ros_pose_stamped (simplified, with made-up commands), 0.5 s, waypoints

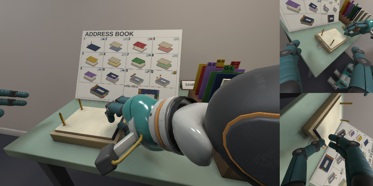R 387 80 59, 57 62 -54, 24 51 83, 9, tips 0 -12 144, 12 13 146, -12 14 147. L 362 315 106, 52 -73 -43, -71 -66 26, 126, tips 0 75 145, 12 -74 147, -12 -74 147. Base. Head 6 27. Camera 197 10 232, 89 10 -45, 11 -99 0
right_pose: {position: {x: 0.3866, y: 0.0800, z: 0.0590}, orientation: {x: 0.252, y: 0.842, z: 0.429, w: 0.210}}
right_gripper: {position: 0.0086}
right_thumb: {thumb_x: 0.0000, thumb_y: -0.0123, thumb_z: 0.1436}
right_index: {index_x: 0.0115, index_y: 0.0132, index_z: 0.1464}
right_middle: {middle_x: -0.0115, middle_y: 0.0135, middle_z: 0.1466}
left_pose: {position: {x: 0.3621, y: 0.3147, z: 0.1063}, orientation: {x: 0.802, y: -0.273, z: 0.431, w: 0.312}}
left_gripper: {position: 0.1261}
left_thumb: {thumb_x: 0.0000, thumb_y: 0.0751, thumb_z: 0.1454}
left_index: {index_x: 0.0115, index_y: -0.0741, index_z: 0.1465}
left_middle: {middle_x: -0.0115, middle_y: -0.0741, middle_z: 0.1465}
base: {forward: 0.0000, left: 0.0000, turn_left: 0.000}
head: {pan: 0.111, tilt: 0.466}

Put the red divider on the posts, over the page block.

right_pose: {position: {x: 0.4144, y: 0.0149, z: 0.1143}, orientation: {x: 0.024, y: 0.882, z: 0.407, w: 0.237}}
right_gripper: {position: 0.0124}
right_thumb: {thumb_x: 0.0000, thumb_y: -0.0155, thumb_z: 0.1448}
right_index: {index_x: 0.0115, index_y: 0.0148, index_z: 0.1464}
right_middle: {middle_x: -0.0115, middle_y: 0.0145, middle_z: 0.1466}
left_pose: {position: {x: 0.3622, y: 0.3146, z: 0.1065}, orientation: {x: 0.802, y: -0.273, z: 0.431, w: 0.312}}
base: {forward: -0.0002, left: 0.0000, turn_left: 0.000}
